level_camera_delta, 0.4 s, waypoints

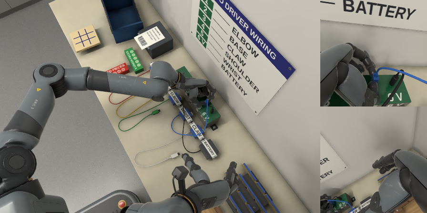R 82 623 109, 1 68 74, 95 23 -22, 96, tips 17 -13 122, 29 106 124, 6 107 125, -18 107 121. L 120 877 382, 39 71 -58, -77 -10 -63, 1, tips 17 -34 107, 25 -59 109, 6 -45 64, -14 -44 56. Camera 949, -6 92 39, 100 6 0

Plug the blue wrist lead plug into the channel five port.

R501500501500500500500 L498515500508500506499t503481490i499519488m500500500r500500500
